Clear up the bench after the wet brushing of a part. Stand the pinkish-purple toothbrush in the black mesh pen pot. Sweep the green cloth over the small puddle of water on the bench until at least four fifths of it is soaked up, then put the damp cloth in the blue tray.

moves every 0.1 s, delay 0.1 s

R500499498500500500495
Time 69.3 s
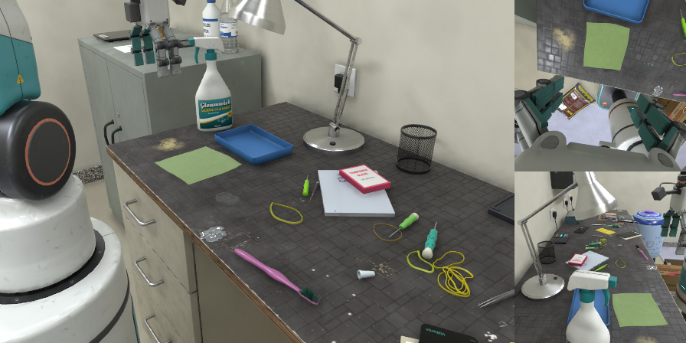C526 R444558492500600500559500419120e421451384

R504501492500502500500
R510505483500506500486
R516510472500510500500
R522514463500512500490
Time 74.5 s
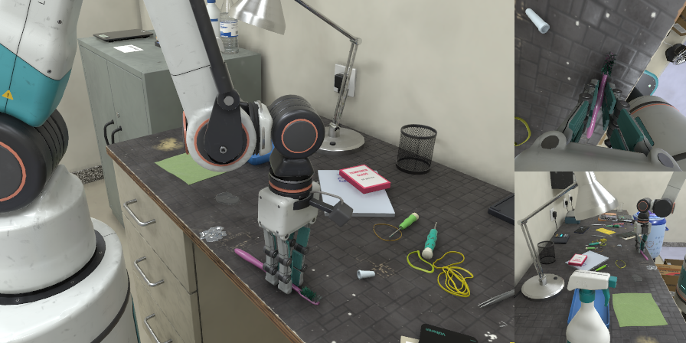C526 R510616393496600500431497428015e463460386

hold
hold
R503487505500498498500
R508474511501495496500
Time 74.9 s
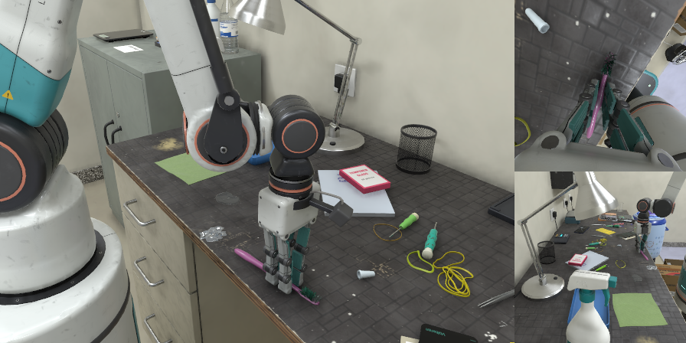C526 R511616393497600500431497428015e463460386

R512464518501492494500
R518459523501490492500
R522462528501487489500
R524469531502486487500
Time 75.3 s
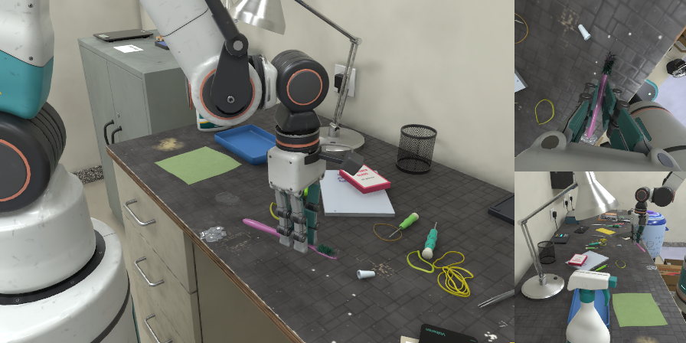C526 R517600402505600501441504419015e445454385

R525476532502486487500
R526479532502486486500
R526481532502486486500
R525481531502486486500
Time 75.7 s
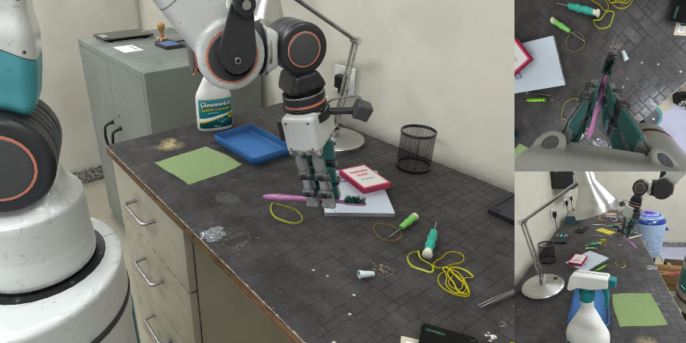C526 R528590417524597506461515409015e436452385

R525480532501486486500
R525480533501486486500
R526481533502486485500
R526482533502486485500
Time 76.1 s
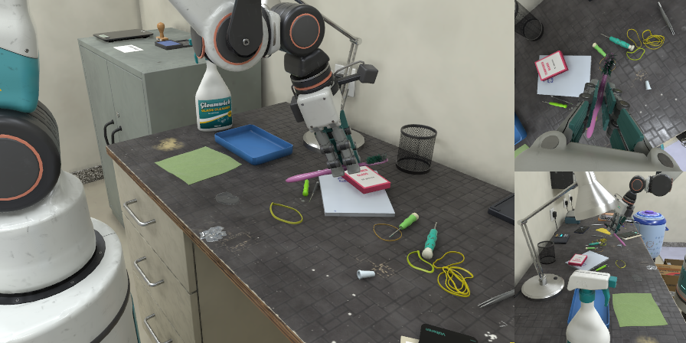C526 R540582433543589516487523403015e434452386

R527482534501487485500
R527482534500487485500
R527482535500487484500
R527482535501488484500
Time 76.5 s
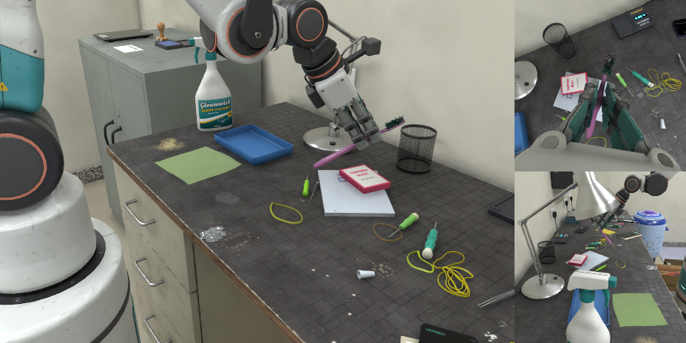C526 R550576446555580524509523403015e437452389

R528483536501489484500
R529484536501489483500
R529484537500489483500
R528484537500490483500
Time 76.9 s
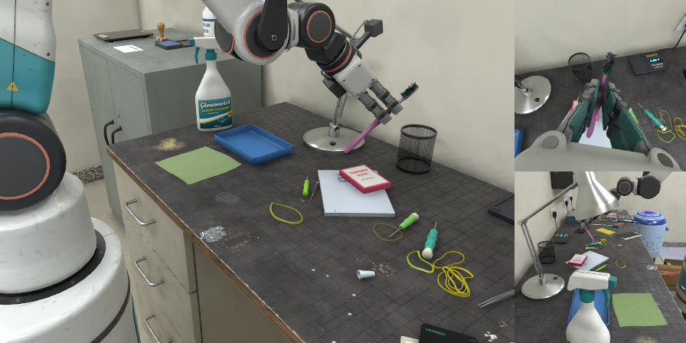C526 R563569463567565535530520407015e444454394

R528484537500490483500
R529484537500490482500
R529485537500491482500
R528486536500491483500
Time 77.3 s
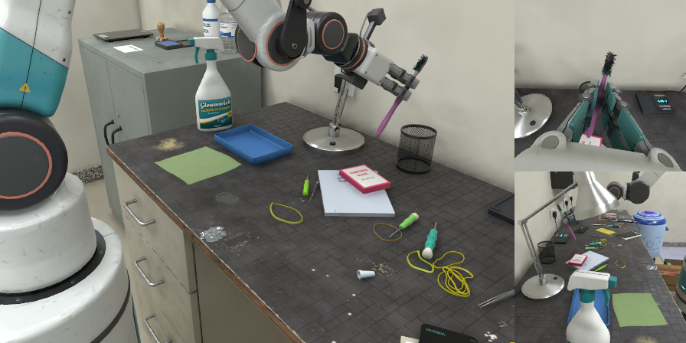C526 R576562482576545547548508413015e456460404

R522487529500492486500
R516490520501494490500
R507494510501497494500
R502497503
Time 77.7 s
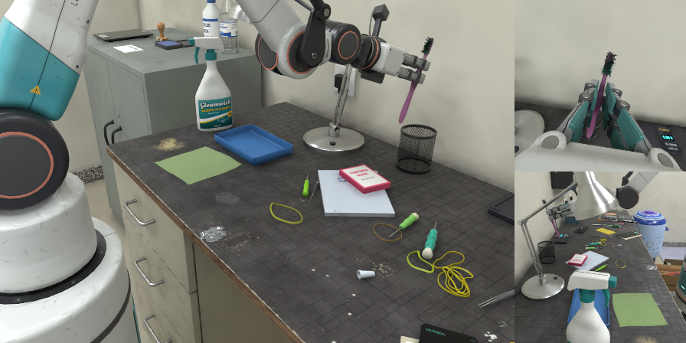C526 R584559491578533553556501417015e462464408

hold
hold
hold
hold
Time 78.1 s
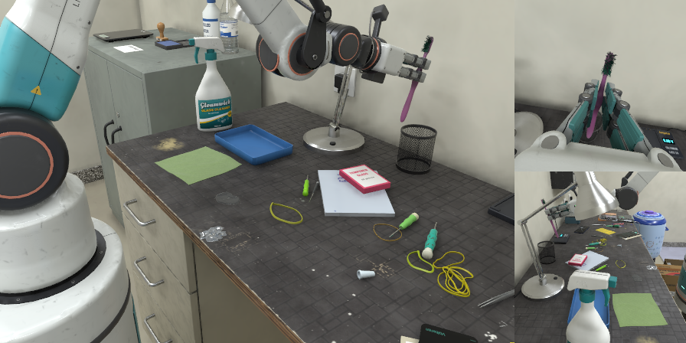C526 R584559492578532554556500417015e462464409

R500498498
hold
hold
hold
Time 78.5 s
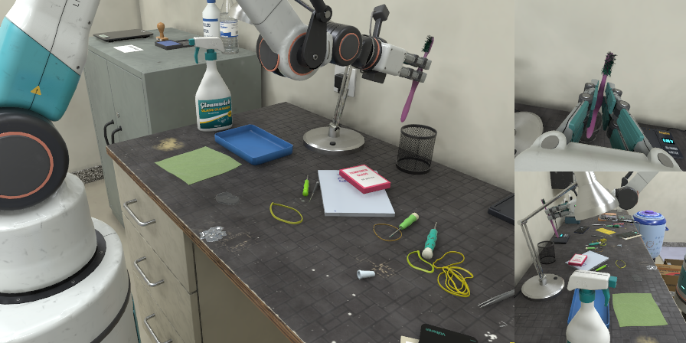C526 R584559491578532554556500417015e462464408

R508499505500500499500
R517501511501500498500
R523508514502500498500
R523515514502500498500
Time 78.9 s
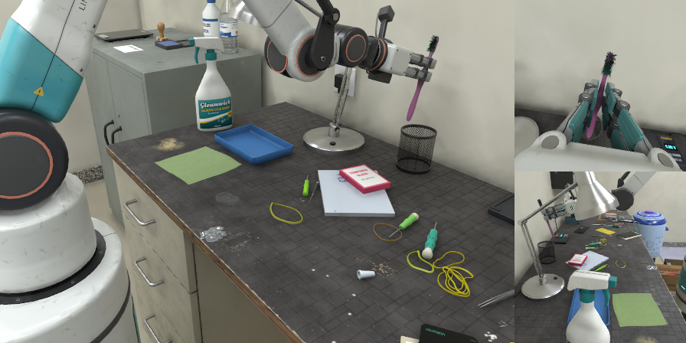C526 R590561496579530554556500417012e468468412

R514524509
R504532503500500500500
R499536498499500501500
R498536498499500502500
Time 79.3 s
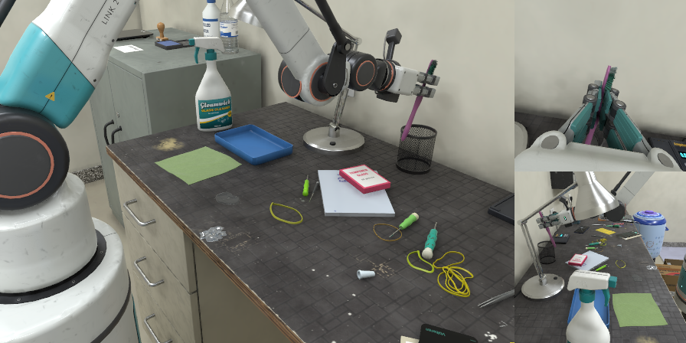C526 R594572499579529554556500417005e475475417

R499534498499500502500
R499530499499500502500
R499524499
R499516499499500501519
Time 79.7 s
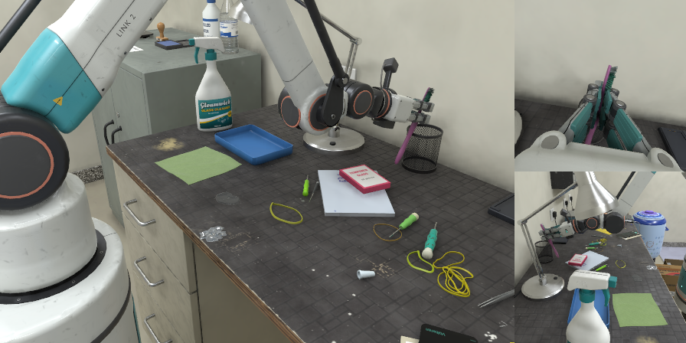C526 R594588498578531554556501417005e483484423

R499507499
R500501499
hold
hold
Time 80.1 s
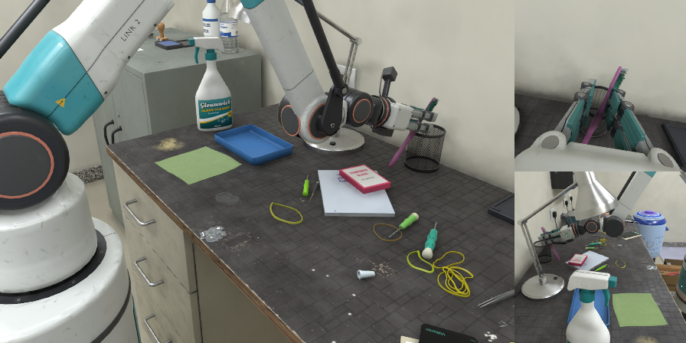C526 R594591498578532553556500417025e484486423

hold
hold
R499498499500500500475
hold
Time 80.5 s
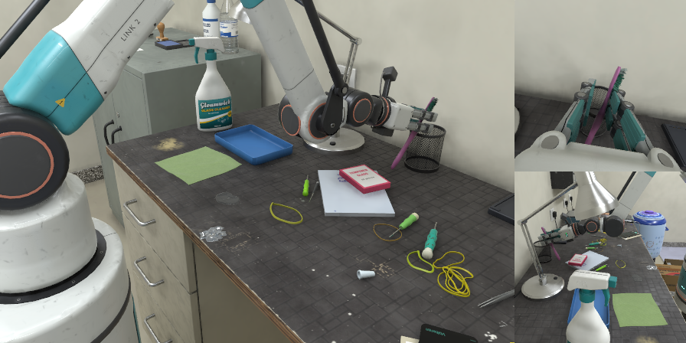C526 R594590498578532553556500417025e484486423

hold
hold
hold
hold
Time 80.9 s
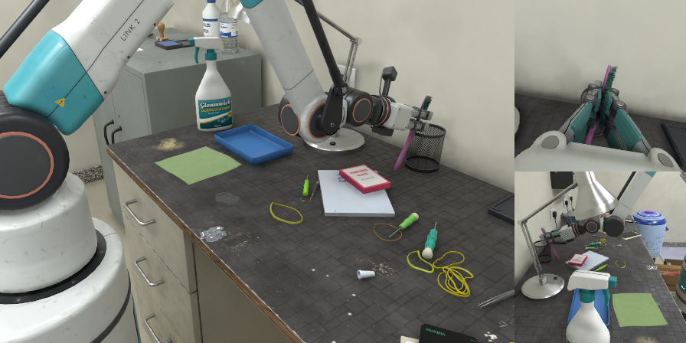C526 R593590498578532553556500417005e484485423

hold
hold
R500487498501500499500
R500473497
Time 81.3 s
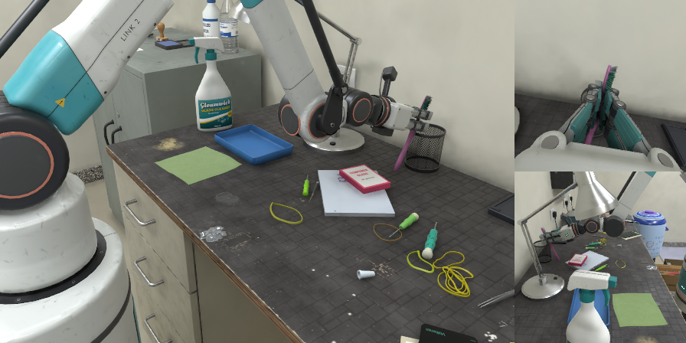C526 R594590498578532553556500417005e484485423

R500460496501500498500
R500452495502500496500
R501449495503501496500
R504450497503501496500
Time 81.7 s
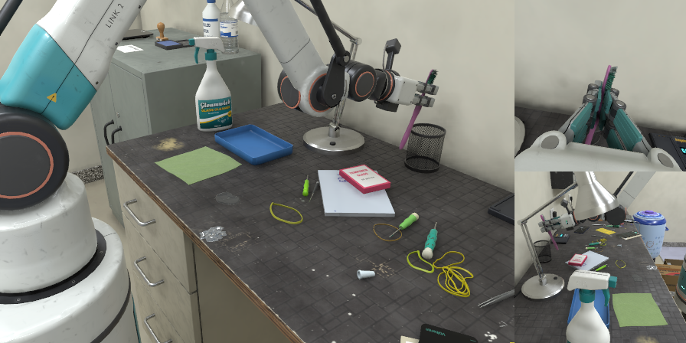C526 R594572496579529554556500417005e477477418

R514463505503500496500
R525479513503500496500
R528493516502500497500
R521500513501500498500
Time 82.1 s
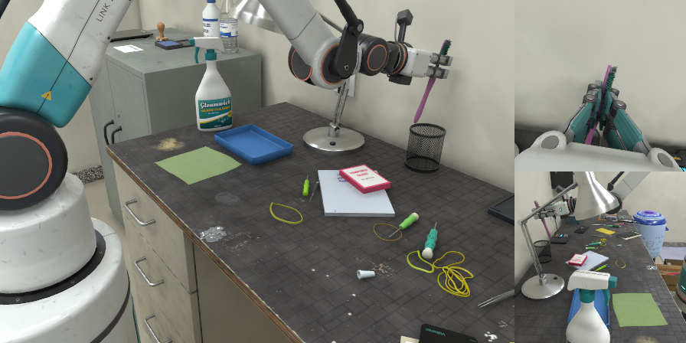C526 R601559500581523554556500417005e474473415

R510501505
hold
R499498499
hold
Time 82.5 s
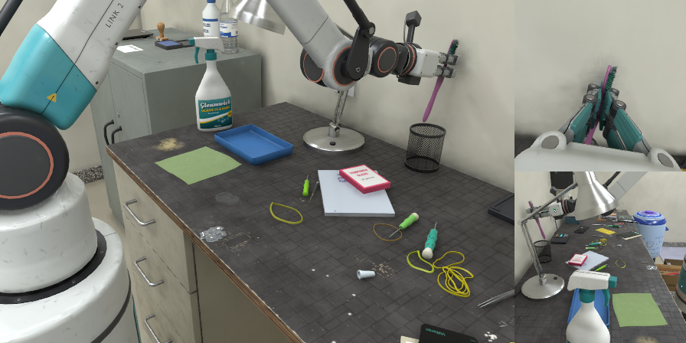C526 R606560503581522555556500417005e477477417

R500501499
R500510499
R499520499
R499528500
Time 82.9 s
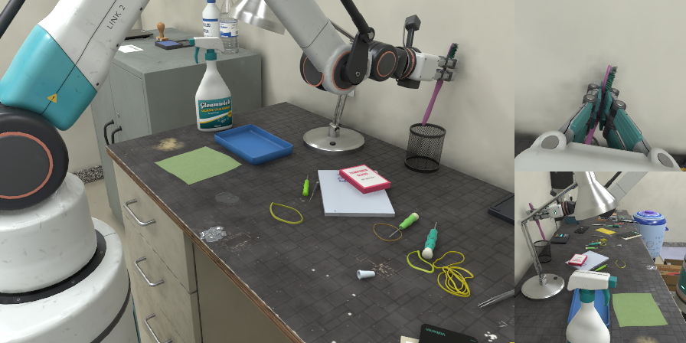C526 R606563503581522555556500417005e478478418

R500532500
R500534500
R499534500
R499528499
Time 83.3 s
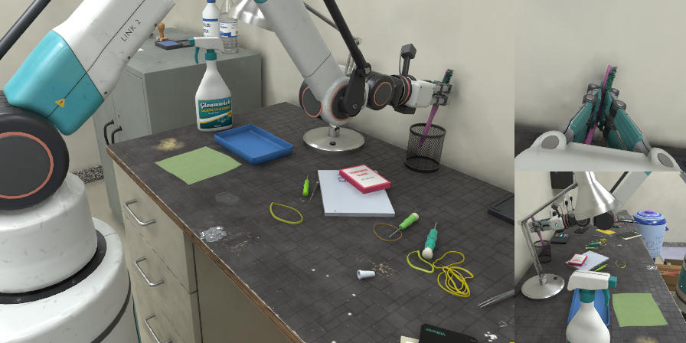C526 R606578503581521555556500417005e485486423

R499521499
R499515499
R499512499500500501530
R499506499
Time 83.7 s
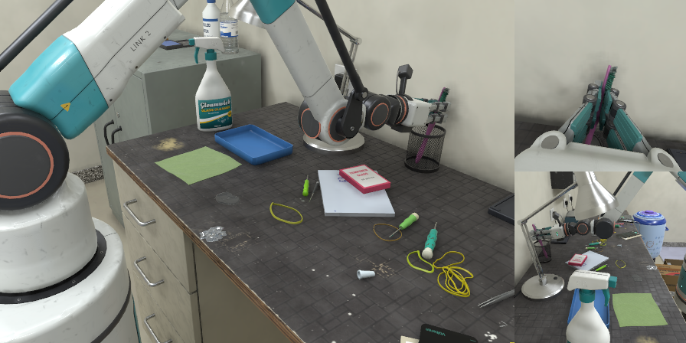C526 R605588503581522555556500417005e489492426

hold
hold
hold
hold
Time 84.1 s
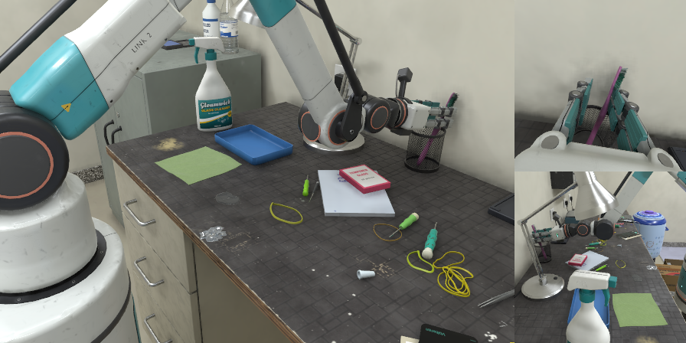C526 R605589503581522555556501417036e490493426

R500499499500500500540
R500499499500500500540
R500498499500500500540
R499498499500500499540
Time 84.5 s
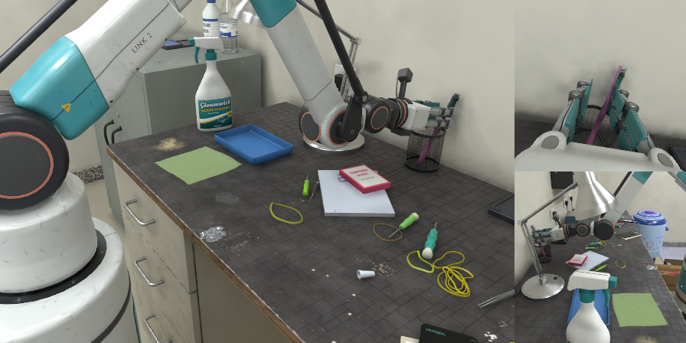C526 R605589503581522555556501417049e490493426

R499498499500500499540
R499498500500500500518
hold
hold
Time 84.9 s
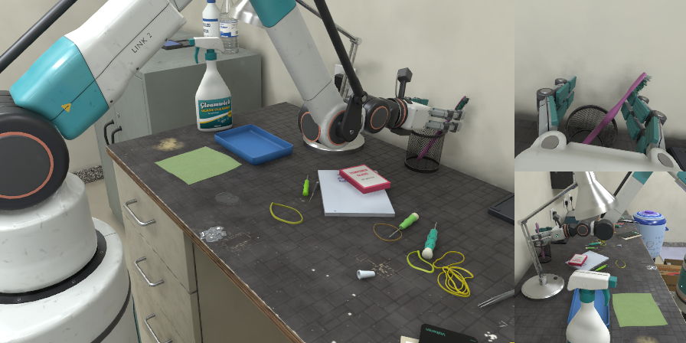C526 R605589503581522555556500417090e490493426

R500499499
hold
hold
hold
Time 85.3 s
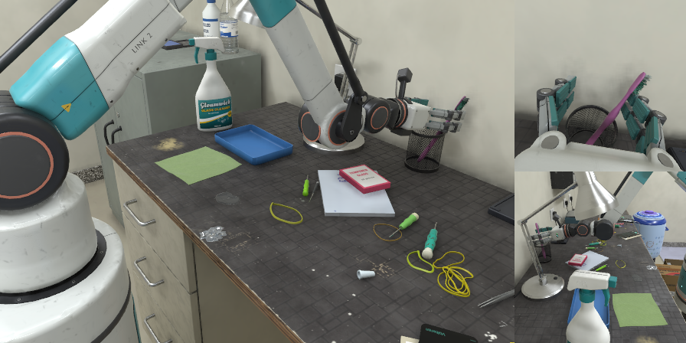C526 R605589503581522555556500417090e490493426

R499498498503501502500
R500498496506502504500
R500498495507502504500
R500498495507502505500
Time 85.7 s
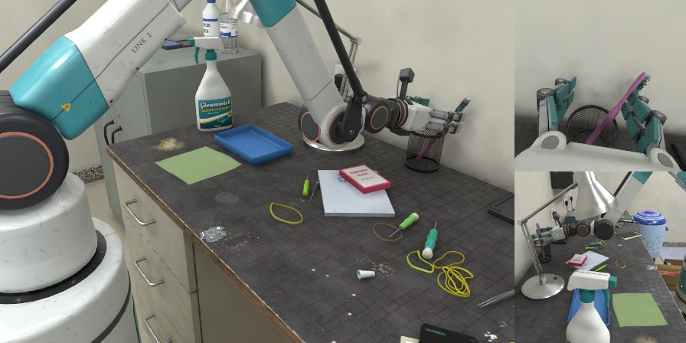C526 R605589502581522554554507416090e490493426

R499499496508502505500
R498498494507502504500
R488496488505501503500
R476493480
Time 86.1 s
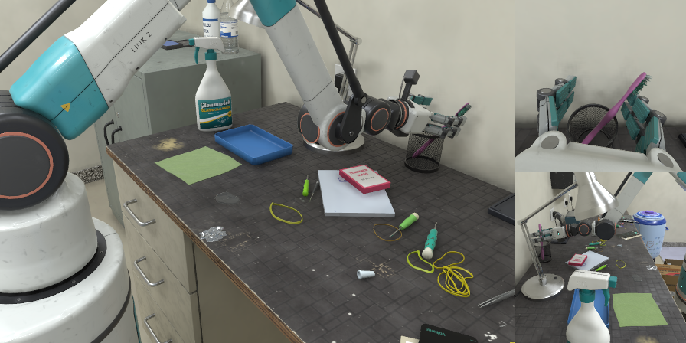C526 R603589499581522554551520416090e489491424

R465490474498499500500
R458491473493497499500
R454496479489495500500
R453502486486493502500
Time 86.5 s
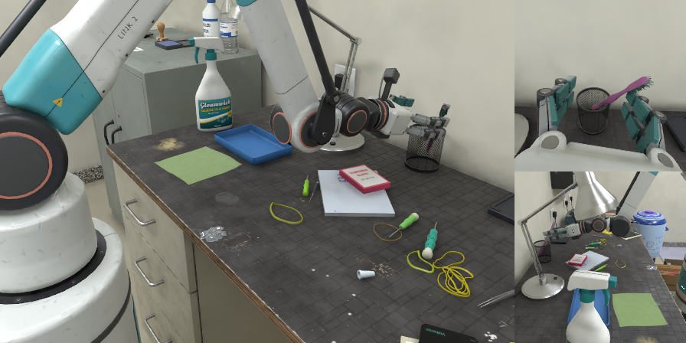C526 R589586489579525555553515417090e484484420

R455505492484491504500
R457506494484490504500
R457507495484490504500
R457507495484491504500
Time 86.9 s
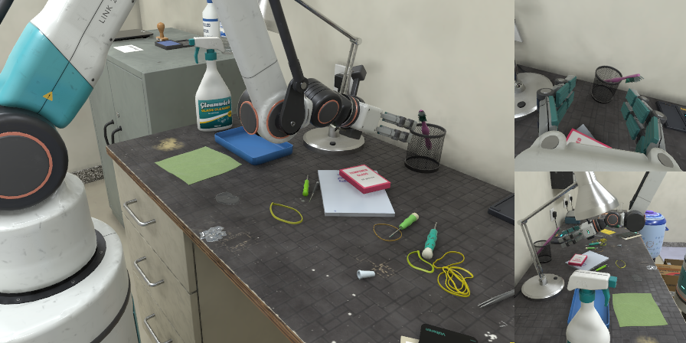C526 R569589485571541557564499423090e475474416

R457506495484490504500
R457506494484490504500
R458506494484489504500
R459506495485488505500
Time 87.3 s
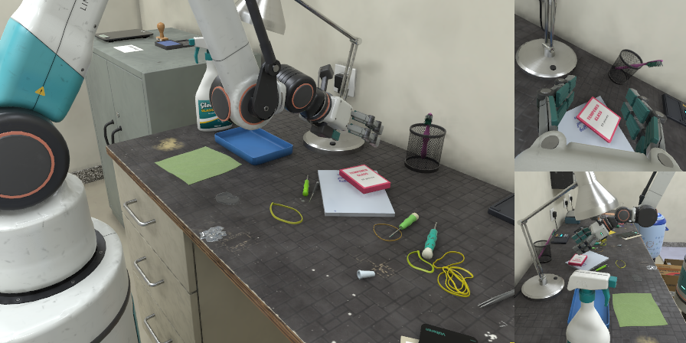C526 R550592482560558555574485435090e465467412

R459506494486488504500
R459506494486488504500
R459506495486488504500
R460506496486487504500
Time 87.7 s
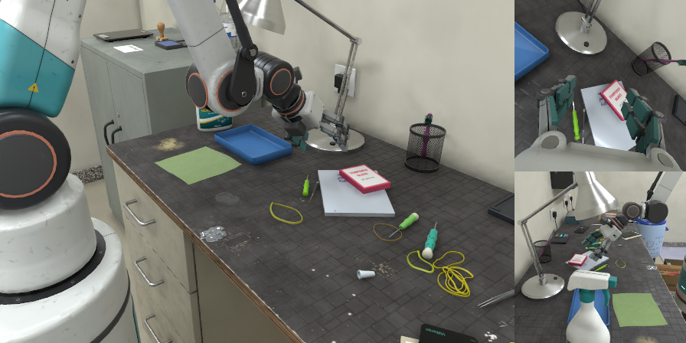C526 R532595480547573550585477454090e455461408

R461506497487487504500
R461506498487486504500
R462505501488486504500
R463505504488486504500
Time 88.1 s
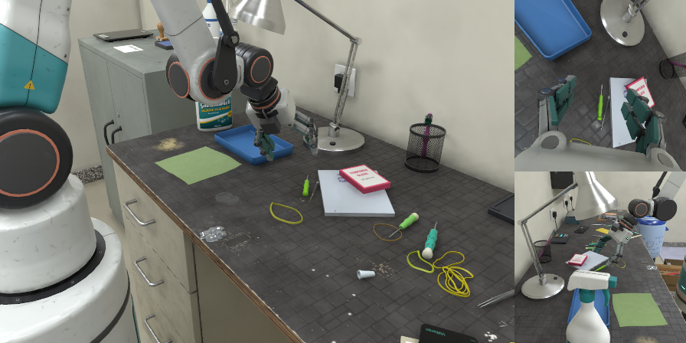C526 R515599479534584542594474477090e448458406

R464505507488485504500
R464505510489485504500
R466505513490485503500
R467505515490484503500
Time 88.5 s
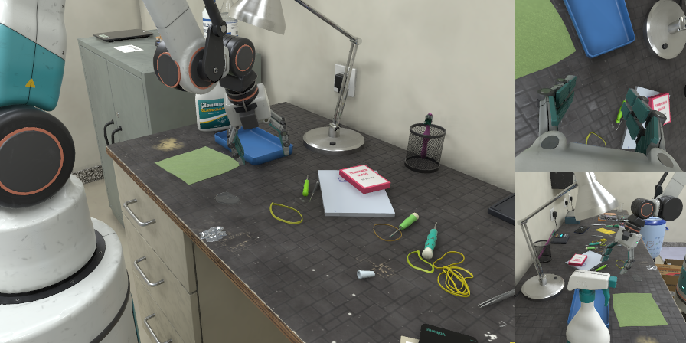C526 R497602483520593531597477506090e442457408

R467505517490484503500
R468504519491484503500
R469504519491484503500
R469504519491484503500
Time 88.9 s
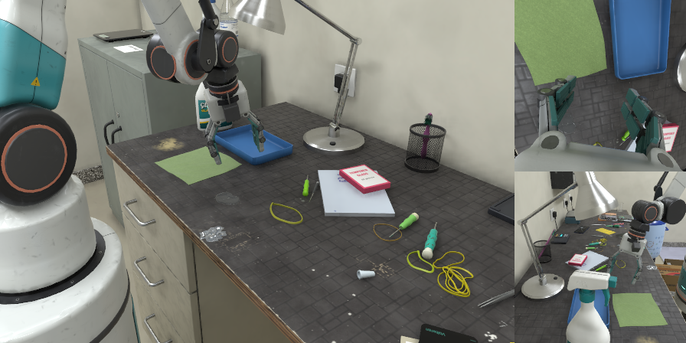C526 R485604490512597522594482529090e441458413

R469504520491484504500
R469504519491484504500
R469505519491484503500
R470504518492485503500
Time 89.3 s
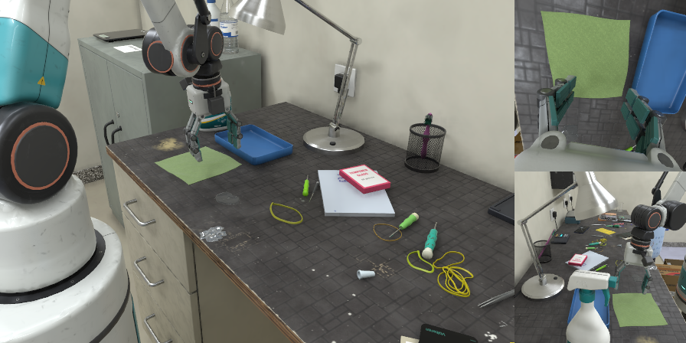C526 R471607498504599509584492553090e439461421

R475503514493488503500
R483501509495491502500
R491500505
hold
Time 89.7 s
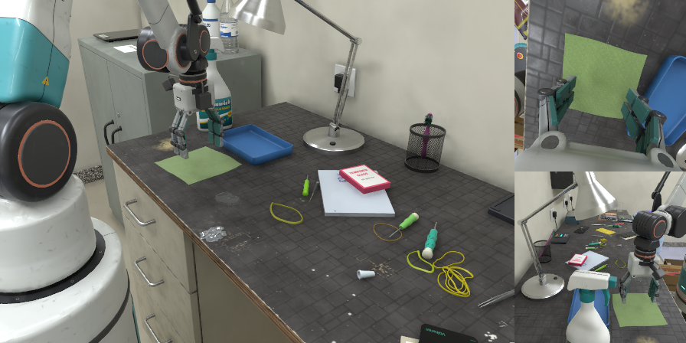C526 R461608504500600500574500567090e436464429

hold
hold
R500510498
R501522498
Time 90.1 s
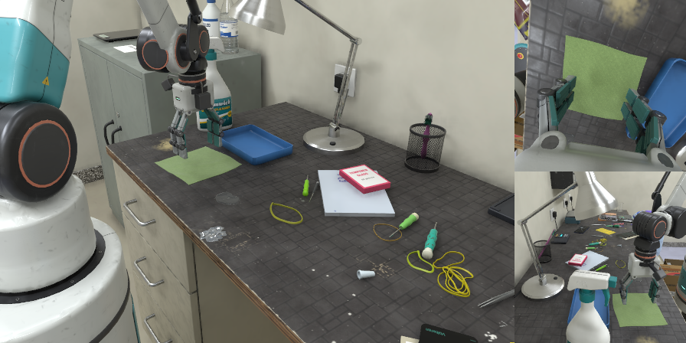C526 R461609504500600500574500567090e436465429

R501523500
R500516500500500500482
hold
R499499498500500500464
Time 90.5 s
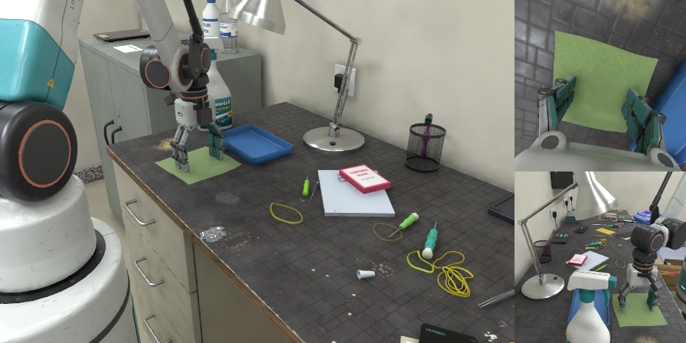C526 R461618504500600500574500567090e439470436

R500497498
R500498499500500500490
R500500500500500500490
R500499500500500500490
